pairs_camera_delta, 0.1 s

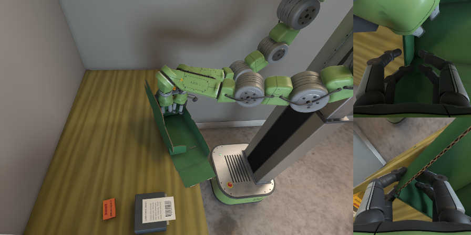R 16 -40 999, -6 65 76, -37 69 -62, 2, tips 20 -16 143, 18 1 139, -18 13 144, -18 -13 143. L -71 -50 909, -14 43 89, 33 87 -37, 35, tips 18 20 147, 18 -30 149, -18 -2 143, -18 20 147. Base. Camera 1546, 7 -65 -76

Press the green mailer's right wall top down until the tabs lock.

R: position x=+1 y=+2 z=+3 rotation rx=+0.1 ry=+0.1 rz=+0.2 grip=-2 thumb thumb_x=-2 thumb_y=+22 thumb_z=-11 index index_x=+0 index_y=-23 index_z=-15 middle middle_x=+0 middle_y=-34 middle_z=-21 ring ring_x=+0 ring_y=+33 ring_z=-21 | L: position x=+0 y=-1 z=+1 rotation rx=-0.2 ry=+0.1 rz=-0.1 grip=-9 thumb thumb_x=+0 thumb_y=+1 thumb_z=+0 index index_x=+0 index_y=+10 index_z=-2 middle middle_x=+0 middle_y=-17 middle_z=+4 ring ring_x=+0 ring_y=+0 ring_z=+0 | base forward=+0 left=+0 turn_left=+0.0
